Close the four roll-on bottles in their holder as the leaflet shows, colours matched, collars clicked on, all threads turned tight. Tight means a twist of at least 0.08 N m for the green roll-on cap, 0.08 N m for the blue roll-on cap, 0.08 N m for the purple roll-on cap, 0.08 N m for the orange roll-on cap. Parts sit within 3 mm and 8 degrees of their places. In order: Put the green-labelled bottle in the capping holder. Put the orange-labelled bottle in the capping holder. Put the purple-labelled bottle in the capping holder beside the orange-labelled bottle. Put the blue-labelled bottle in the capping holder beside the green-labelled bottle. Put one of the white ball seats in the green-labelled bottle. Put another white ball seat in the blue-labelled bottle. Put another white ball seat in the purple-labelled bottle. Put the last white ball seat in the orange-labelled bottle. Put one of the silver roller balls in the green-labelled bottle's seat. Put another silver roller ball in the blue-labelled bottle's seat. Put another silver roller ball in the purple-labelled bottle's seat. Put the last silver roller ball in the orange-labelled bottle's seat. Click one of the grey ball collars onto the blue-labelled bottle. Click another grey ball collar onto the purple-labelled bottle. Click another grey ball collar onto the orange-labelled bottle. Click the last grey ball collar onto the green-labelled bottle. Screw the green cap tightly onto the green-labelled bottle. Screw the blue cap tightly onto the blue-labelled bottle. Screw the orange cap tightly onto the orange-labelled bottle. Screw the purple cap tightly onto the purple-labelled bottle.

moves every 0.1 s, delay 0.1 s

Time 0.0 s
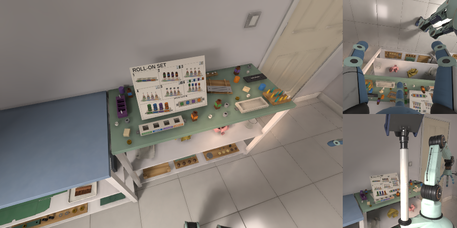C552 R643613291501600500401501511142t500418647i571541647m429541647e574512251

hold
R500496501
R500488501e500489499
R500481502501500500500e502479499
R501480503e504474500
R500488501e505479500
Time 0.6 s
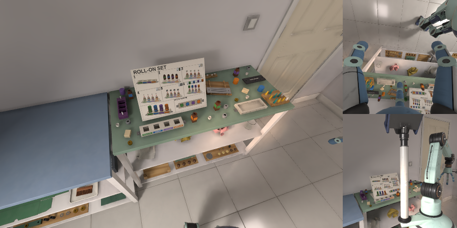C552 R643611292501600502401501511142t500418647i571541647m429541647e574513251

R500495497499500500500e503489500
R500500496
hold
R499499498500500500500
hold
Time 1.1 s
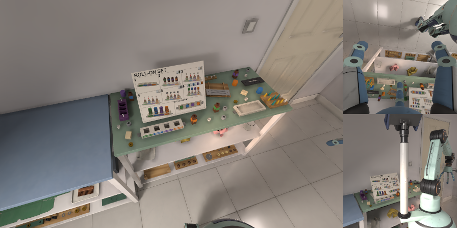C552 R643613291501600501401501511142t500418647i571541647m429541647e576511252

hold
B504497502
B511492507
R502500501 B519485512
B528479517
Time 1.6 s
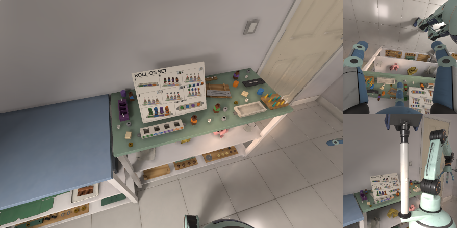C552 R643613292501600501401501511142t500418647i571541647m429541647e575511251

B535474521
B540470524
B543468526
B543468526
B543468526
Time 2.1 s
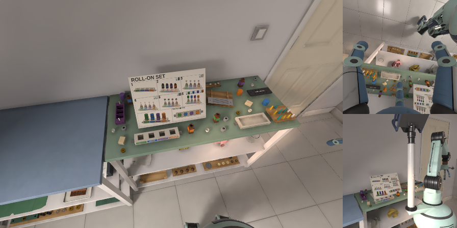C552 R643613291501600501401501511142t500418647i571541647m429541647e575511251

B541470525
B536473523
B529478518
B522483514
B514489509
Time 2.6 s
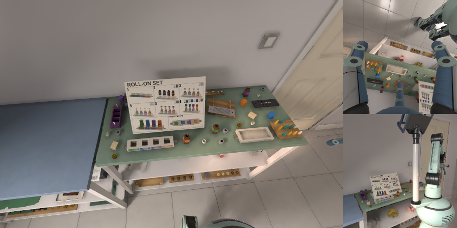C552 R643613291501600500401501511142t500418647i571541647m429541647e574511250

B506496504
B503497502
B506493504
B512486509
B518479513
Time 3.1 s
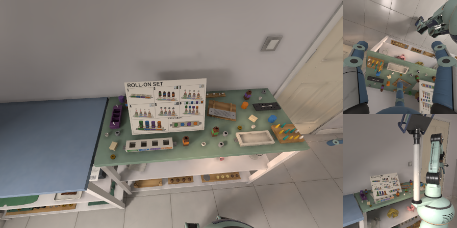C552 R643612292501600501401501511142t500418647i571541647m429541647e576511252

B523475516
B526471518
B528469520
B530466522
B531465522
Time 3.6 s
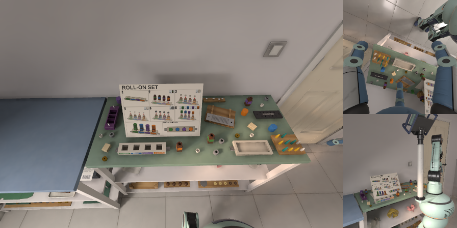C552 R643613291501600501401501511142t500418647i571541647m429541647e574511250

B531466522
B530468521
B527470520
B525472518
B521476515
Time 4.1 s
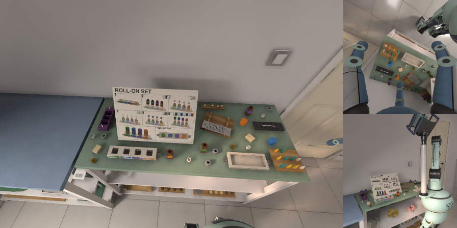C552 R643613291501600500401501511142t500418647i571541647m429541647e574511250

B517481512
B512487509
B506493505
hold
hold
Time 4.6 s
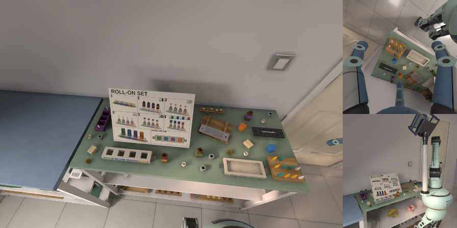C552 R643613291501600500401501511142t500418647i571541647m429541647e575511251

hold
hold
hold
hold
hold
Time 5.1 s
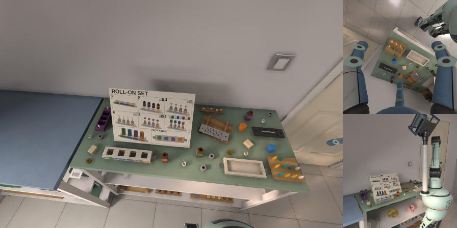C552 R643613291501600501401501511142t500418647i571541647m429541647e575511251

R489505504t500503500i497498500m503498500
R479509508500501500500t500512500i490494500m510494500
R475511510500503500500i490494500m510494500
R474511510500503500500t500510500i491495500m509495500
R474512510500503500500t500507499i491495499m509495499
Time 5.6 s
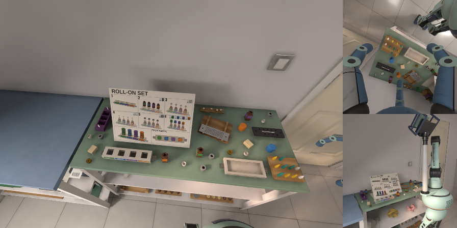C552 R634617295501600500401501513125t500429647i561535647m439535647e573510251

R475511510500504500500t500506500i491495500m509495500
R475511510500504501500t500505500i490495500m510495500
R474512510500503501500t500506500i490494500m510494500
R474512510500503500500t500507500i490494500m510494500
R474511510500503500500t500508500i490494500m510494500
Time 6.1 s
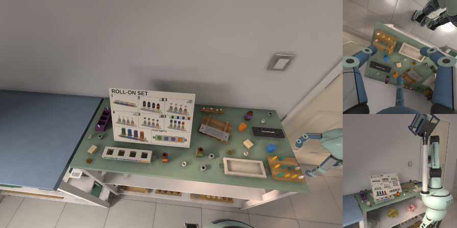C552 R621623300501600500402501519102t500437647i549529647m451529647e568510252

R475511510501503501500t500508500i490494500m510494500
R475511510501504501500t500508500i490494500m510494500
R474512510500504500500t500508500i490494500m510494500
R475511510500503500500t500508500i489494500m511494500
R474511510500503501500t500512500i495497500m505497500
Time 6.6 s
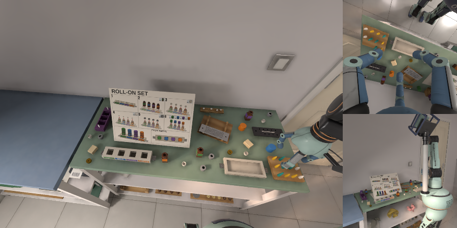C552 R605630306501600500404501526069t500451647i534519647m466519647e566510253

R474512510500504501500t500512500i495497500m505497500
R475512510500504500500t500512500i497498500m503498500
R475512510501503500500t500502499i495497499m505497499
R474512511501503501500t500511497i484491494m516491494
R474511510500503501500t500504499i496498498m504498498
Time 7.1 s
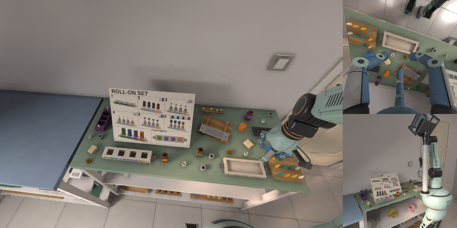C552 R591637312501600500405501532048t500464646i526515646m474515646e564510257

R475511510500504500500t500514496i486492494m514492494
R474512510500504500500t500500502i508505503m492505503
R474512510501503501500
R475511510501503501500
R476511510500503500500
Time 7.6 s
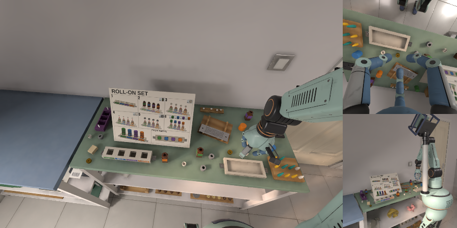C552 R576643317501600500408501539040t500471646i523514646m477514646e562512264

R475511510500503500500t500499500
R474511510500504501500
R474512510500504501500
R475512510500503501500
R475511511501503500500
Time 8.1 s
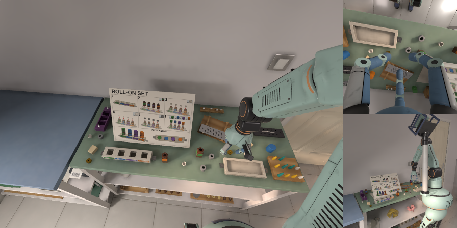C552 R562650323501600499411501545045t500469647i526515646m474515646e558516272

R474511511501504500500
R475512510500504501500
R475512510500503501500
R475512510500503500500
R476514510500503500500
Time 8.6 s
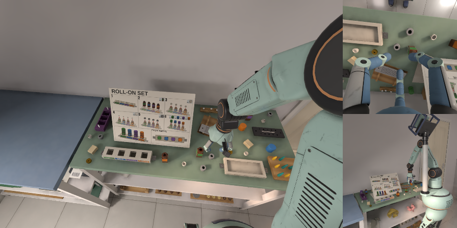C552 R548656328501600500414501551045t500469647i526515646m474515646e553520280

R477516510501503501500
R483517507501502501500
R488518504
R494512502
hold
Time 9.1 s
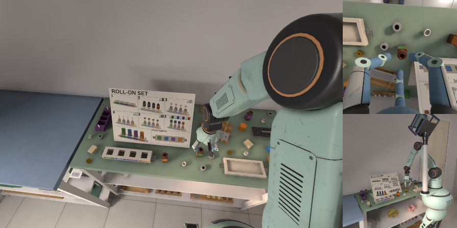C552 R538664332500600500416500554045t500469647i526515646m474515646e547526289

R500500500
hold
R500501500
R498509501
R497518501
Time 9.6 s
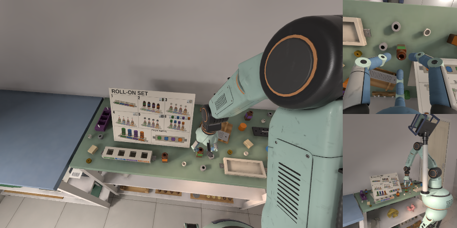C552 R538666332500600500416500554045t500469647i526515646m474515646e546527290

R497520500
R499518500
R500511500
hold
hold
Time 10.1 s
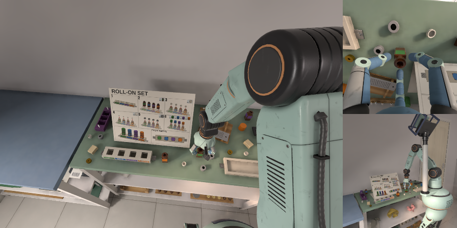C552 R537675333500600500416500554045t500469647i526515646m474515646e545533296

Rt500505500i496498500m504498500
hold
Rt500505500i496497500m504497500
Rt500505500i496497500m504497500
Rt500505500i496497500m504497500
Rt500505500i496498500m504498500
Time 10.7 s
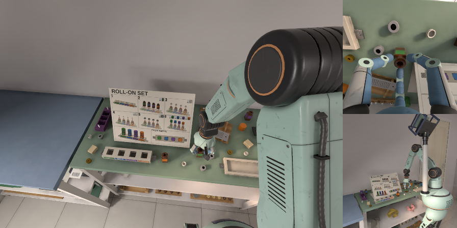C552 R537674333500600500416500554035t500475647i522513646m478513646e545533296

Rt500505500i496498500m504498500
Rt500505500i496498500m504498500
Rt500500499i500500499m504498500
Rt500502499i498499499m501499499
Rt500505498i494496497m505497497
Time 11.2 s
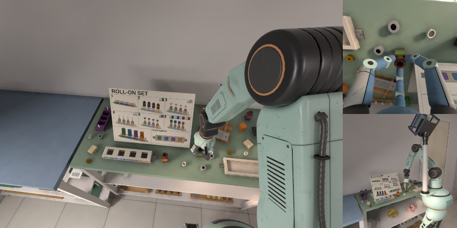C552 R537674333500600500416500554026t500480647i519511647m482510647e545533296

Rt500508498i492495497m506496497
R500499500t500506498i494496498m505497498
R500493500
R500487500m506497498
R500483500i494496497m506497497
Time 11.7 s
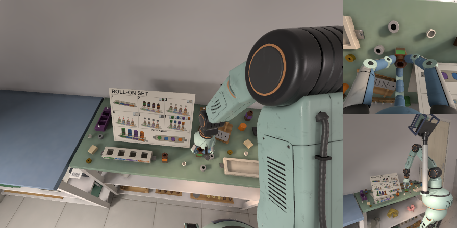C552 R537674333500600500416500554023t500481647i518511646m483510646e545532295

R500483500i493495497m507496497
R500489500t500506498
Rt500506497i491494496m508496496
hold
Ri492495496
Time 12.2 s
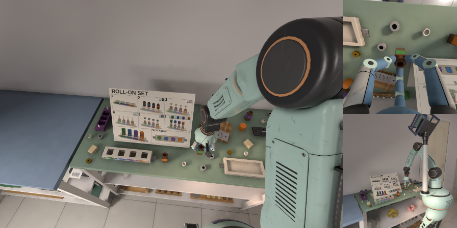C552 R537667333500600500416500554023t500481647i518511646m483510646e546528291

R498499500
R488494500
R476487500
R465482500
R458478501
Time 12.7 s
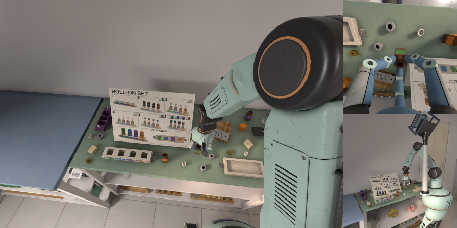C552 R532664333500600500416500554023t500481646i518510646m483510646e543527289

R455477501
R454477501
R455479501
R453480501
R451484501499499500500
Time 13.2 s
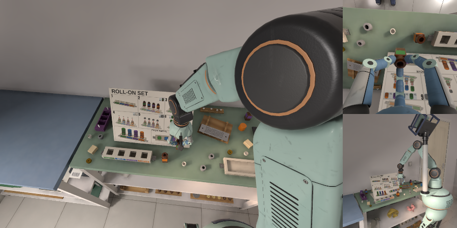C552 R507652333500600501416500554023t500481646i518510646m483510646e534524282

R451489501
R451493501
R451496501
R449499501
R449502501
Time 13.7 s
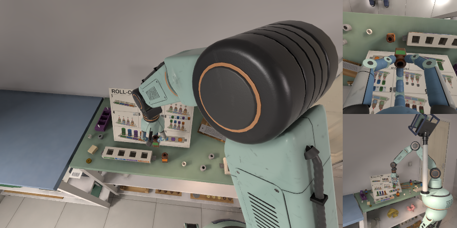C552 R480646333501600500415501553023t500481646i518510646m483510646e522528281

R451505501
R450507501501499501500
R450510501
R451511501
R451513501
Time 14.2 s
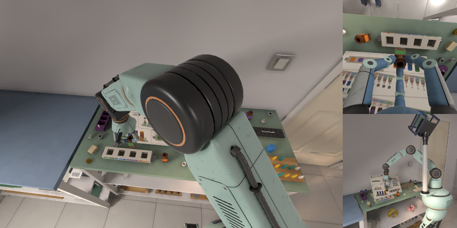C552 R452649333501600500415501553023t500481646i518510646m483510646e506539284

R451514501
R453517501
R457519501
R471521501
R485521501
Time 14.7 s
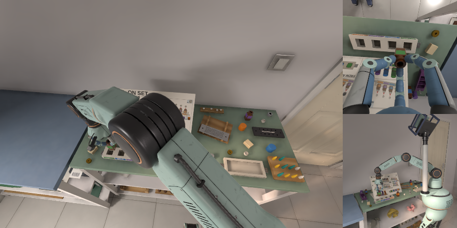C552 R426658333501600500415501553023t500481646i518510646m483510646e490560286

R495513501
R499504501
hold
hold
R498504499499500500500
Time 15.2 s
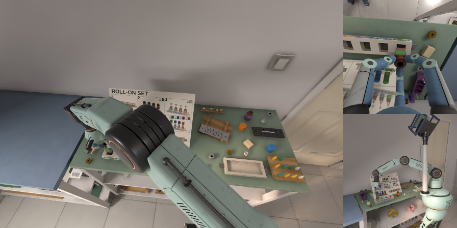C552 R422664333500600500415500553023t500481646i518510646m483510646e486566287

R497508497498500500500
R497509498
R499509499
R500511500
R500512500
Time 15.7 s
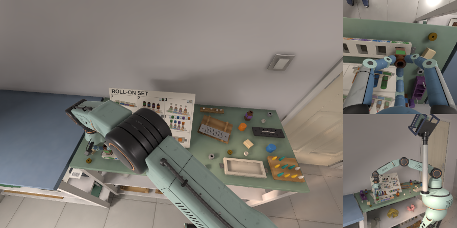C552 R421667333500600498415501553023t500481646i518510646m483510646e485569287

R500510500
R500508500
hold
R500501500
hold
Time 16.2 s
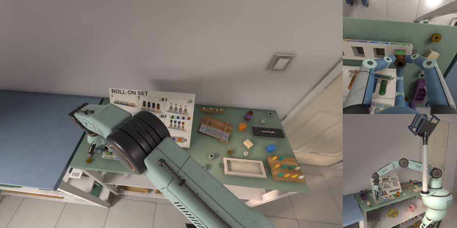C552 R421672333500600498415501553023t500481646i518510646m483509646e484572288

hold
Rt500505498i494496497m506497498
Rt500502499i498499499m502499499
Rt500499500i501501500m499501500
Rt500497500i503502500m497502500
Rt500495500i504502500m496503500
Rt500488500i509505500m491505500
Rt500491500i507504500m493504500
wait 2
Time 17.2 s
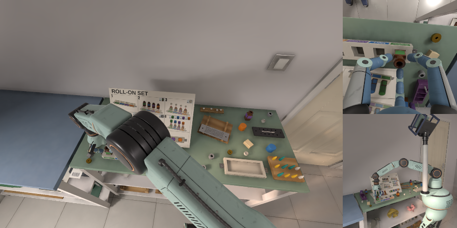C552 R421672333500600498415501553042t500470647i525515646m476514646e484572288

hold
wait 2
R505488500
R512477499
R527476497
R540481495
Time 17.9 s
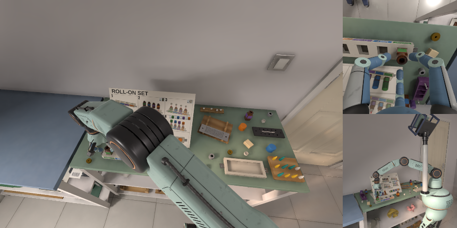C552 R423667332500600499415501553045t500469647i527516646m474515646e487566287

R548486494
R550490495
R551493495
R552496494500500499500
R552498494
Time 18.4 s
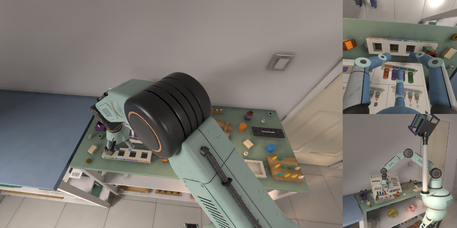C552 R448660330499600499415500553045t500469647i527516646m474515646e501545286

R551500494500500499500
R551501495
R550502495
R550503495
R547506495501500499500
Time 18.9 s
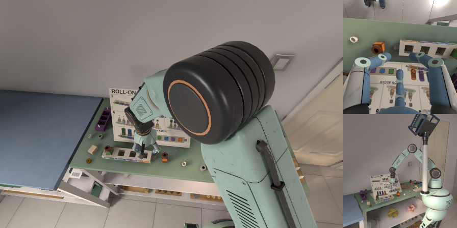C552 R477660327500600499415500553045t500469647i527516646m474515646e516533285

R533511496
R519515497
R508511499
hold
R501501500500500500500
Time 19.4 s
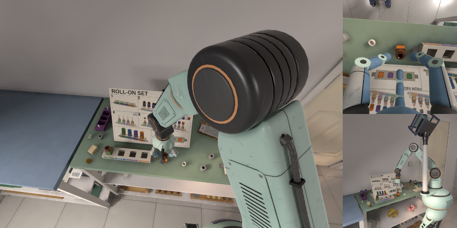C552 R493666326500600500415500553045t500469647i527516646m474515646e522531286

R500500500
hold
hold
hold
R499509499
